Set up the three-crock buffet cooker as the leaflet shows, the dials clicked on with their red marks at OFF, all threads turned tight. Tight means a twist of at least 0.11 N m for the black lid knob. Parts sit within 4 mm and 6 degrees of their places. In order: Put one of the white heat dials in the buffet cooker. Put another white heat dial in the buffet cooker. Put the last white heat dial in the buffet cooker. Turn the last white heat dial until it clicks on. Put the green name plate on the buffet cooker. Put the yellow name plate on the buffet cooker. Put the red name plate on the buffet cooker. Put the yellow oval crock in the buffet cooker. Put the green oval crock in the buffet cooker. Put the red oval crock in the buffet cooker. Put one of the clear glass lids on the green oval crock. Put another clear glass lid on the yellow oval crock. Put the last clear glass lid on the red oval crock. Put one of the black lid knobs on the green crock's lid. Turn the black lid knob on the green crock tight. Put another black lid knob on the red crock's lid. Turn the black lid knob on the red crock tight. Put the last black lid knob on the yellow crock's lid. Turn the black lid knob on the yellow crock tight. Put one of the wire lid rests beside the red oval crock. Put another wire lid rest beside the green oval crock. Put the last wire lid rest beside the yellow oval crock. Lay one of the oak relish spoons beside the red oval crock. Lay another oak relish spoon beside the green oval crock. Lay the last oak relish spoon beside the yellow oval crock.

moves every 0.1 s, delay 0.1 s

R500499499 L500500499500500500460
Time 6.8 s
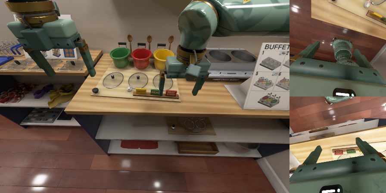C546 R532566316500600499400500500110e598509289 L449545315501600500600499501110e390506276 E499546

R509501497500501500500 L501506499499500500460
R522503494500504500500 L504516499498501500460
R537505490500507500500 L507528498496502500464
R547506487500508500500 L508537498494502501500
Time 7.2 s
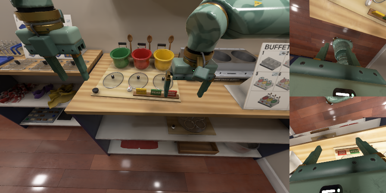C546 R540568314500600500400500505110e606511285 L451552314501600496600499499034e391510278 E499546

R552507486500509500500 L509543497494502501500
R555507485500510500500 L510546497494503500500
R555507485500510499500 L510546497493503500500
R554507485500510499500 L509544498493502500500
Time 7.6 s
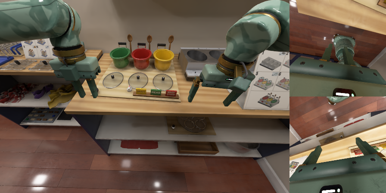C546 R563571308499600500402499519110e624517269 L455571313499599486600500496034e393519285 E499546

R554508485499509499500 L507538498495502500500
R554510485499509499500 L506530498496502500500
R551516485500509499500 L504518498
R549524486500509499500 L502508499
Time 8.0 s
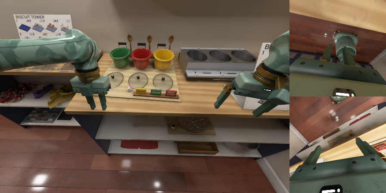C546 R586576302499600500405499532110e636527250 L457585313498598479600500493034e395527289 E499546

R542532488499508499500
R535541490499506498500
R525548493500504498500
R515553496500503499500
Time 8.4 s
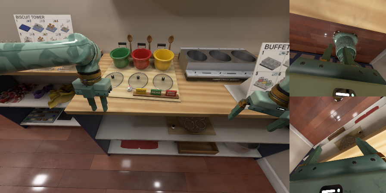C546 R600593298500600500409500541110e640539237 L458585313499598480600500493034e395527289 E499546

R507555496
R502556495
R499555493500498500500
R497555489
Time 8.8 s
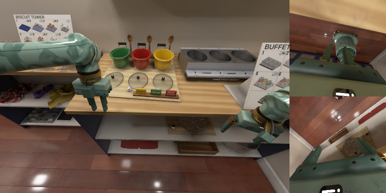C546 R602617296500600499409500541110e639541239 L458585313499598480600500493034e395527289 E499546

R496554485499497500500
R495552481499496500500e497510511
R494550477498496501500e497515509
R493549472498496501500
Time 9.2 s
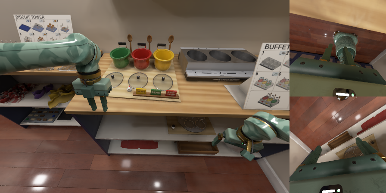C546 R600639289499600496407501537110e638545244 L458585313499598480600500493034e395527289 E499546

R492547470498495501500
R491545468497494501500
R491544466497494501500e494520511
R491544466497494501500e493524510
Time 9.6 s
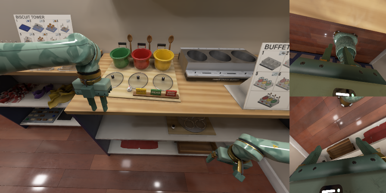C546 R596660275499600492404501530110e636553249 L458585313499598480600500493034e395527289 E499546

R491543466497495501500
R491543466497495501500
R491543466497494501500
R491543467497494501500
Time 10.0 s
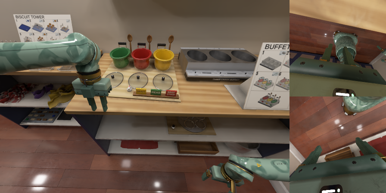C546 R592679261499599487402502522110e631565254 L458585313499598480600500493034e395527289 E499546

R491543466497494501500
R492542467497495501500
R492543467497495501500
R491544466497494501500
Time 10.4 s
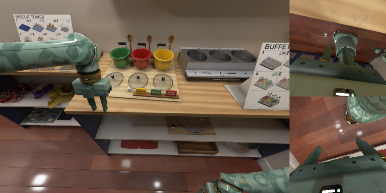C546 R589698247498598482401501514110e623581255 L458585313499598480600500493034e395527289 E499546

R491543467497494500500e475538488
R491542467497495500500e473537486
R492541467497495501500
R492541469498494501500
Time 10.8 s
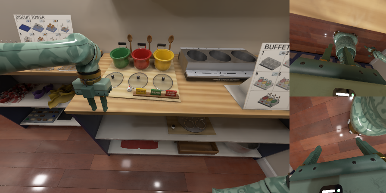C546 R585718232499597477400500505110e611597251 L458585313499598480600500493034e395527289 E499546

R493535474498495500500
R495527479498496500500
R497517487
hold
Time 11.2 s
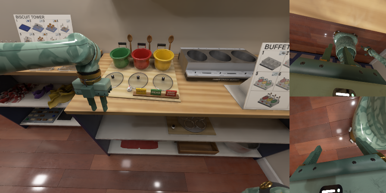C546 R582730223500597474400500500110e598607246 L458585313499598480600500493034e395527289 E499546

hold
hold
R500500500
B501500500
B504499500
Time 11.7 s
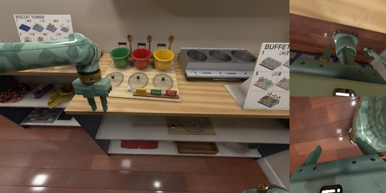C546 R582730223500597474400500500110e598607246 L458585313499598480600500493034e395527289 E499546

B507497499
L500500500499500500500 B511496499
B514495499
B517493498
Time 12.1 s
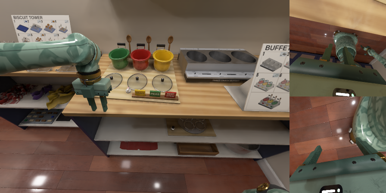C546 R582730223500597474400500500110e598607246 L458585313499598479600500493034e395527289 E499546

B520492498
B523491498
B526491497
B527490497
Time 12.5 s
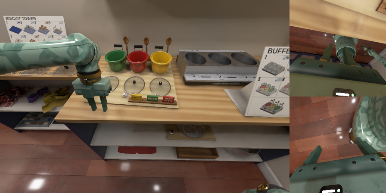C546 R582730223500597474400500500110e598607246 L458585313499598479600500493034e395527289 E499546

B528489497
B529489497
B529490497
B529490497
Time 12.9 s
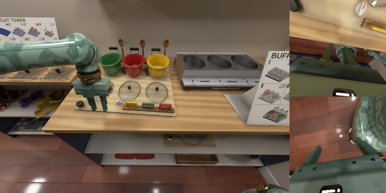C546 R582730223500597474400500500110e598607246 L457585313499598479600500493034e395527289 E499546

B528489497
B526490497
B526490498
B523491498
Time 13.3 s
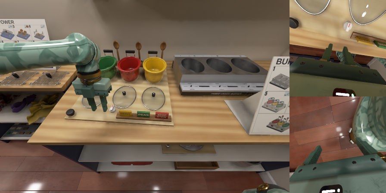C546 R582730223500597474400500500110e598607246 L458585313499598479600500493034e395527289 E499546

B520493498
B518494498
B515494499
B511496499
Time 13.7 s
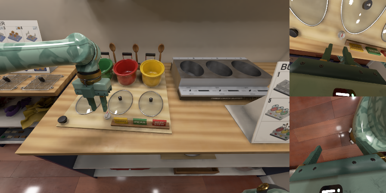C546 R582730223500597474400500500110e598607245 L458585313499598479600500493034e396527288 E499546

B507497499
B504498499
hold
hold
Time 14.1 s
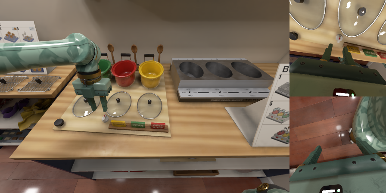C546 R582730223500597474400500500110e598607246 L457585313499598479600500493034e395527289 E499546

hold
E503500
E521503
E551507
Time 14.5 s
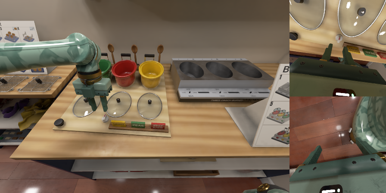C546 R582730221500597474400500502110e598607244 L459585314498598479600500491034e397527291 E501546

E582511
E599514
E596513
E572510
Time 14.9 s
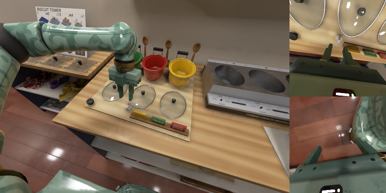C549 R573729193490597476407500538110e597606208 L492584324491598481590500456034e426526325 E522549

hold
hold
hold
hold
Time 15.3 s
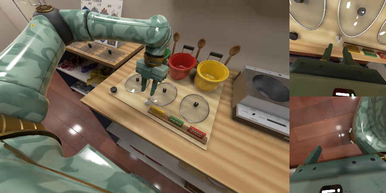C550 R567729184487597478414500550110e593606195 L506584325488598483583500444034e440526335 E530550

hold
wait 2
L499506500
L499512500
L499512500
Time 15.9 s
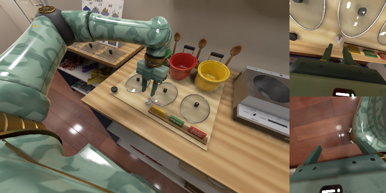C550 R567729184487597478414500551110e593606195 L506586325488598483582500443034e440527336 E530550

L499508499
L499504499
hold
hold
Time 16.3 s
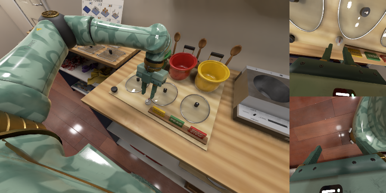C550 R567729184487597478414500551110e593606195 L505588325488598483582500443034e440529336 E530550

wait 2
L501511499
L503522498500499499500
L502523498
L500516499
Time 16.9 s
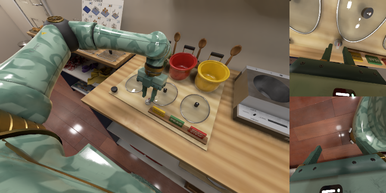C550 R567729184487597478414500551110e593606195 L506595324489598482583499444034e440533336 E530550

L500509499
L500503500
hold
hold
hold
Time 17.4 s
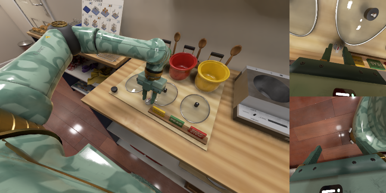C550 R567729184487597478414500551110e593606195 L506598324489598482583499444034e441535337 E530550

hold
L499499499500500500466
hold
L500500500
hold
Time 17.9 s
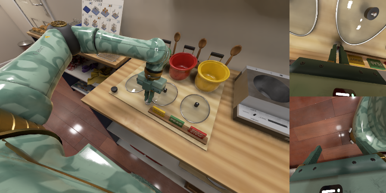C550 R567729184487597478414500551110e593606195 L506598324489598482583499444009e440534336 E530550

hold
hold
L500490502500499500500
L499480506500496500500
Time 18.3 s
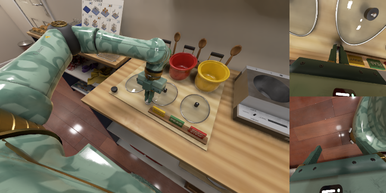C550 R567729184487597478414500551110e593606195 L506596324489598482583499445009e440534336 E530550

L499475513501491500500
L498474520500487500500
L498473524500485500500
L499472525500484500500
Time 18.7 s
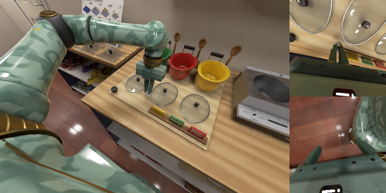C550 R567729184487597478414500551110e593606195 L506585332493598481592499460009e438527335 E530550

L499471525500483500500
L498471525500483500500
L498472525501484501500
L498472525501484501500
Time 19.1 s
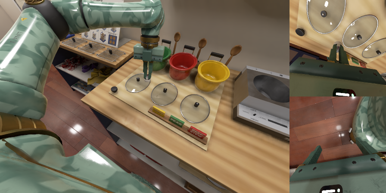C550 R567729184487597478414500551110e593606195 L505573343497598479599499484009e438520334 E530550

L499473524500484500500
L499475523500485500500
L499478519501487500500
L499483514501490500500
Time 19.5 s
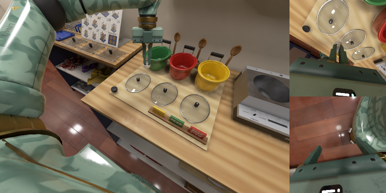C550 R567729184487597478414500551110e593606195 L505562353502598479600499506009e439514332 E530550

L499491507
hold
L500499500500500500500
hold
hold
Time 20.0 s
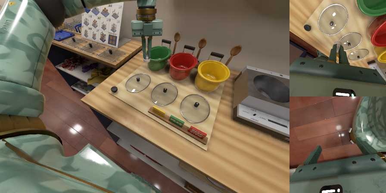C550 R567729184487597478414500551110e593606195 L505560355503598479599500510009e440513332 E530550

B500499499
B501495492
L500500499 B503488478
B504480462
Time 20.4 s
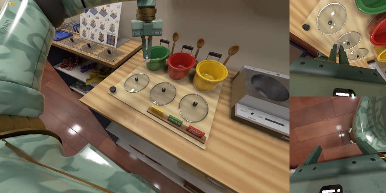C550 R568729184487597478414500551110e593606195 L505560355503598479599499510009e441513332 E530550

B504472448
B505466438
B506462432
B506461430
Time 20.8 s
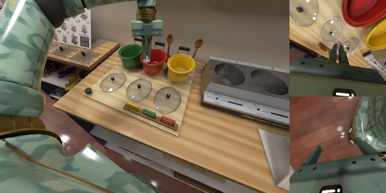C550 R567729184487597478414500551110e593606195 L505560355503598479599500510009e440513332 E530550

B505463433
B505466438
B505471448
B504479462
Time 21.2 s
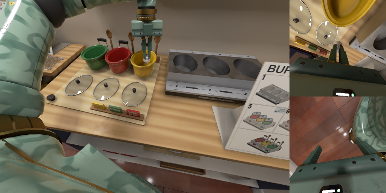C550 R567729184487597478414500551110e592606195 L505560355502598479599500510009e440513332 E530550

B502487477
B502494489
B504494487
B509488473
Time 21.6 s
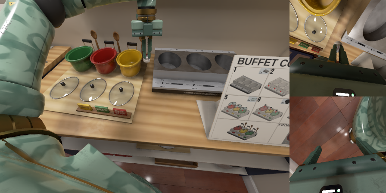C550 R568729184487597478414500551110e593606195 L505560355503598479599499510009e441513332 E530550

B514481458
B517475446
B519471437
B521469432
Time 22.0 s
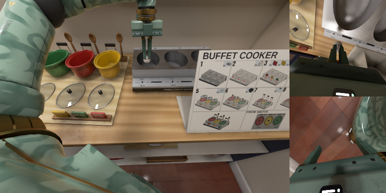C550 R567729184487597478414500551110e593606195 L505560355502598479599500510009e440513332 E530550

B522468430
B521469433
B519472441
B515478452
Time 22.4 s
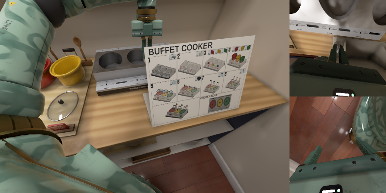C550 R567729184487597478414500551110e592606195 L505560355502598479599500510009e440513332 E530550

B511485465
B506492482
hold
hold
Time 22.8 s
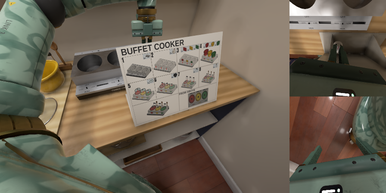C550 R567729184487597478414500551110e592606195 L505560355502598479599500510009e440513332 E530550

hold
hold
hold
hold
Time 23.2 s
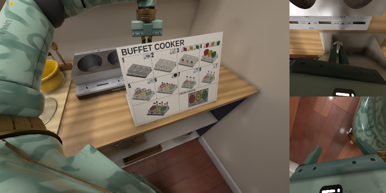C550 R567729184487597478414500551110e592606195 L505560355502598479599500510009e440513332 E530550

L500509504500497500500
L500520509500494500500
L501530514500491500500
L501535517500490500500
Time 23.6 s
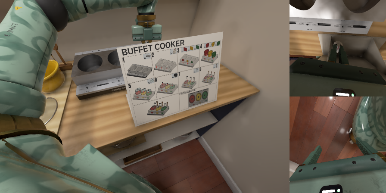C550 R567729184487597478414500551110e593606195 L505568359504598479598500518009e441517334 E530550

L501535516501490500500
L500529514501491500500
L500521510501493500500
L500513506501496500500
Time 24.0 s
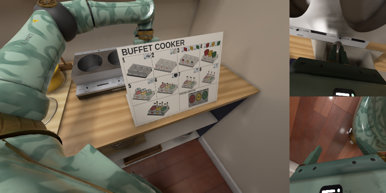C550 R567729184487597478414500551110e593606195 L506581365506598480595500531009e442524335 E530550

hold
L500501501
hold
hold
hold
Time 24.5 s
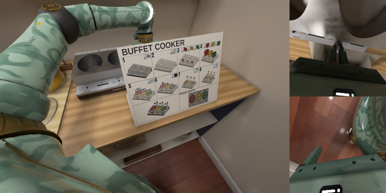C550 R567729184487597478414500551110e593606195 L506582365506598480595500532009e443525336 E530550

L499499499
L499500499
L501506500500499499500
L502512500
L501513500
